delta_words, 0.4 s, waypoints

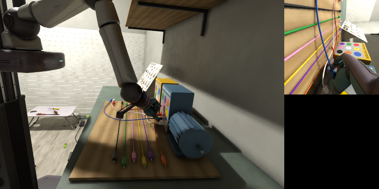R 99 291 647, 74 67 5, -11 4 99, 1, tips 18 35 106, 18 57 108, 7 45 63, -10 43 56, -22 42 51. Base. Camera 1154, 2 26 97, 100 -6 0

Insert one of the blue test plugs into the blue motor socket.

R right 15 up 1 away 1 tipaway 0 close 1t501518490i504483489m500500500r500500500l501500500 B500500500
